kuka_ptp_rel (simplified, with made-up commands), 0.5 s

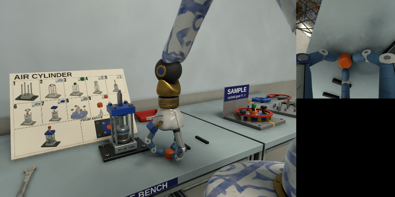R joints 4 23 14 131 -12 27 26, 394 54 859, 0 0 -100, 100 -9 0, 36, tips 0 -28 132, 22 12 132, -22 13 132. Torso joints 528. Base. Camera 25 334 1126, 85 -49 -20, -51 -86 -4

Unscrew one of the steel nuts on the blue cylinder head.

PTP_REL {A1 3.93, A2 -11.93, A3 3.79, A4 -3.08, A5 7.19, A6 14.47, A7 -6.47}
GRIP(94.6)
SET_thumb({thumb_x 0.0, thumb_y -22.1, thumb_z 12.6})
SET_index({index_x 19.8, index_y 11.9, index_z 13.0})
SET_middle({middle_x -20.0, middle_y 11.3, middle_z 13.1})
